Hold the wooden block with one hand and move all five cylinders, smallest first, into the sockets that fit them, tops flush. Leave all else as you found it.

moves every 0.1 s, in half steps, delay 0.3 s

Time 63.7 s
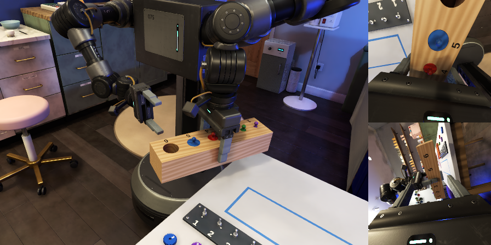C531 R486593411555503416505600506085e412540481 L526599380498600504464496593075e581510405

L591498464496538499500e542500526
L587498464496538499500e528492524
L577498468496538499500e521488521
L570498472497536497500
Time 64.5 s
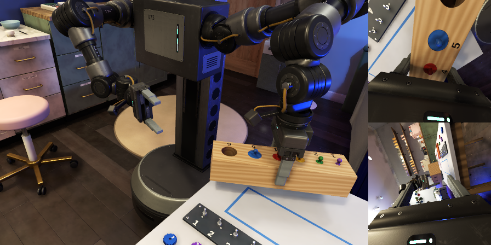C531 R486593411555502416505600506085e412540481 L560602366499600501520499598075e595511413

L507548498
L499528502
L497514503
L499506504
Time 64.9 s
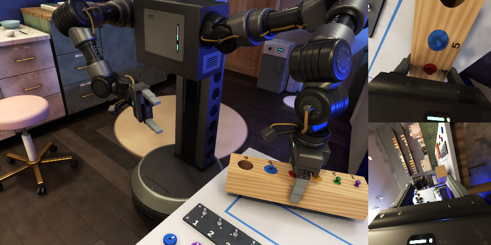C531 R486593411554503416505600506085e412540481 L567614363499600500525500597075e597519411

L499500502500502500500
hold
hold
hold
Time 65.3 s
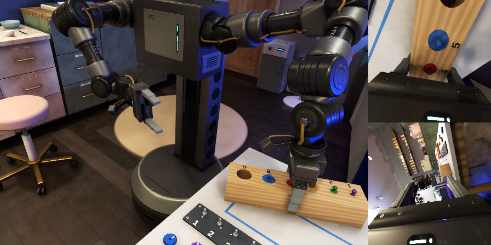C531 R486593411554502416505600506085e412540481 L567617363499600500525500597075e596520411

L499500502498500499535
hold
hold
hold
L500500500
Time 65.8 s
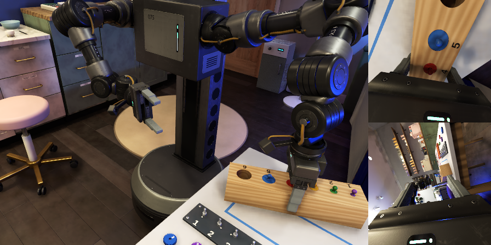C531 R486593411555502416505600506085e412540481 L567617363499600500525500597076e596520411

L500500500500500500500
L500492500
L500476500
L500452500
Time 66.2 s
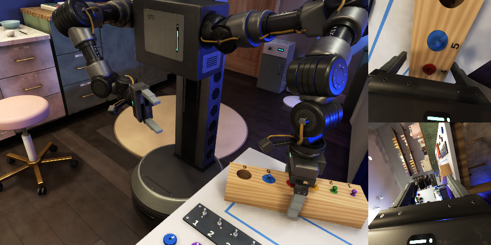C531 R486593411555502416505600506085e412540481 L567617363499600500525501597110e597520411

L500426500
L499408504
L498404512
L495412530
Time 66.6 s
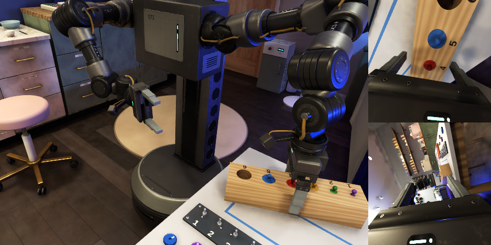C531 R486593411555502416505600506085e412540481 L567608363499600500526501597110e596515413

L490426551e506438548
L490444558e507444546
L491460548
L494478527
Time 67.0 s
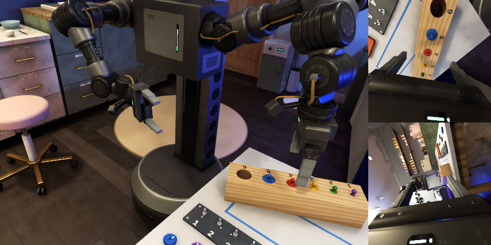C531 R486593411555502416505600506085e412541481 L566592367499600499525501597110e597503421

hold
L499500502
hold
L499498502
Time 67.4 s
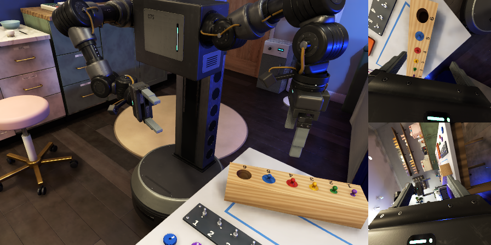C531 R486593411555502416505600506085e412540481 L564585375499600499525501597110e599499426

hold
hold
hold
hold
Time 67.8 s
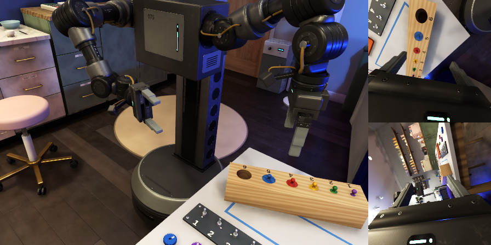C531 R486593411555502416505600506085e413540481 L564585376499600500525501597110e599499426

hold
hold
hold
hold
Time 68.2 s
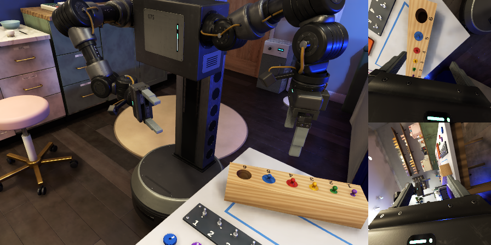C531 R486593411555502416505600506085e413540481 L564585376499600500525500597110e599499426

hold
hold
hold
hold
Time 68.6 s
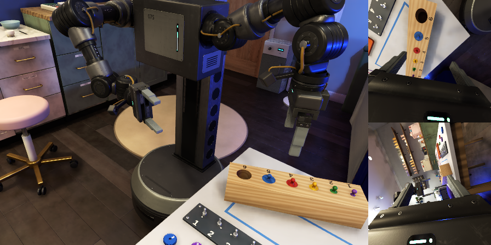C531 R486593411555502416505600506085e412540481 L564585376499600500525500597110e599499426

done
